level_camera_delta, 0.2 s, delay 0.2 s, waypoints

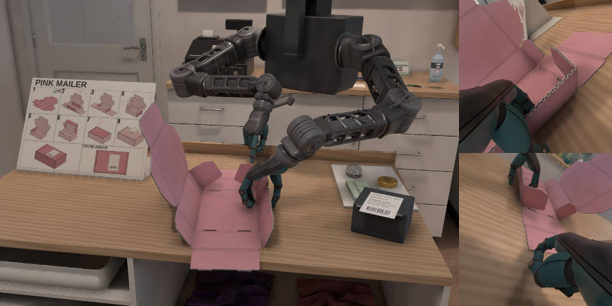R 94 515 1419, 2 100 4, -52 5 -85, 0, tips 32 78 94, 29 110 121, 5 41 64, -10 38 59. L 87 529 1089, 0 100 0, 97 0 -25, 40, tips 15 -19 125, 21 -73 126, 4 -75 125, -12 -75 122. Base. Camera 547, 0 34 94, 100 0 0

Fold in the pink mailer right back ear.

R503502503501500500500t501500500i500500500m500499501r500500500 L505513502500500497501t500500500i500495501m500502501r500500500 B500500500
